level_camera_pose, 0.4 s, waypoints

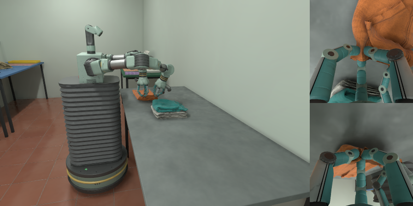R 17 418 1420, -35 91 24, -91 -26 -33, 4, tips 0 -12 144, 7 4 143, -9 4 143. L -79 415 1396, 5 100 -2, 27 0 96, 5, tips 0 12 143, 10 -4 143, -7 -4 142. Base. Camera 473, 1 32 95, 100 -2 0
R504604605465591524409474467004t500500500i500500500m500500500 L480604599505600498527500596005t500500500i500500500m500500500 B500500500

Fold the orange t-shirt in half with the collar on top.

R502598612466592522409474467012t500519488i477487483m523487482 L478597606507600498527500596008t500482489i477512483m521511485
